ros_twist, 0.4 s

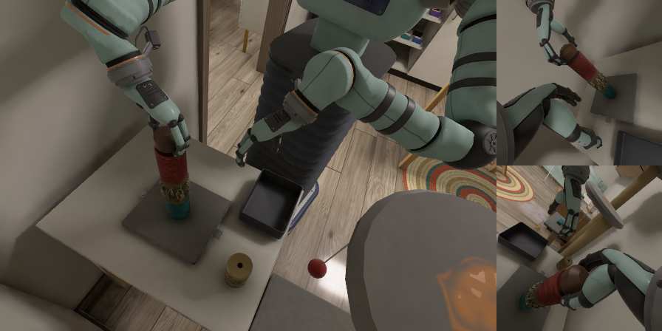R 575 -56 309, 0 -1 -100, 1 100 -1, 50, tips 12 7 104, 18 70 105, 3 70 105. L 453 69 273, 0 0 -100, -91 41 0, 70, tips 13 2 105, 18 -81 105, 4 -80 105. Base. Camera 766 217 672, -54 -28 -79, -62 77 15

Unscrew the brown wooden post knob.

right_twist: {linear: {x: -0.003, y: -0.004, z: 0.001}, angular: {x: 0.05, y: -0.01, z: -1.99}}
right_gripper: {position: 0.056}
right_thumb: {thumb_x: 0.002, thumb_y: -0.001, thumb_z: 0.000}
right_index: {index_x: 0.000, index_y: 0.004, index_z: 0.000}
right_middle: {middle_x: 0.000, middle_y: 0.003, middle_z: 0.000}
left_twist: {linear: {x: -0.001, y: -0.003, z: 0.001}, angular: {x: 0.00, y: 0.00, z: 0.00}}
left_gripper: {position: 0.070}
left_thumb: {thumb_x: 0.000, thumb_y: 0.000, thumb_z: 0.000}
left_index: {index_x: 0.000, index_y: 0.000, index_z: 0.000}
left_middle: {middle_x: 0.000, middle_y: 0.000, middle_z: 0.000}
cmd_vel: {linear: {x: 0.000, y: 0.000}, angular: {z: 0.000}}
